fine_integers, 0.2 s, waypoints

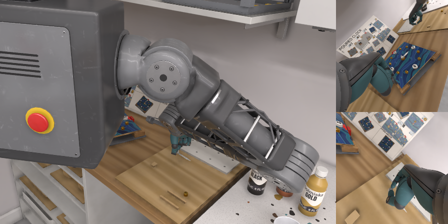R 394 -272 933, 0 0 -100, 95 -30 0, 3, tips 18 32 107, 19 55 109, 6 44 63, -10 42 56. L 539 186 1035, 1 0 -100, -39 92 0, 0, tips 21 -44 80, 18 -48 125, 7 -44 74, -10 -40 66. Base. Camera -474 -300 1522, 89 8 -45, 12 -99 6
39396,-27155,93274,25294,18569,-21,298,1847,3152,10702,1856,5453,10905,619,4445,6315,-1008,4210,5640,53894,18562,103454,-6190,30730,-8,0,2094,-4415,8016,1770,-4759,12451,664,-4380,7445,-967,-4031,6617,0,0,0

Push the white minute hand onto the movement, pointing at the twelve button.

40851,-24026,95681,24130,20102,-29,43,1798,3538,10424,2072,4574,10411,619,4447,6306,-1003,4115,5685,53943,18624,103469,-6228,30726,-254,0,2092,-4427,8005,1737,-4799,12427,666,-4380,7438,-994,-3983,6697,9,27,1
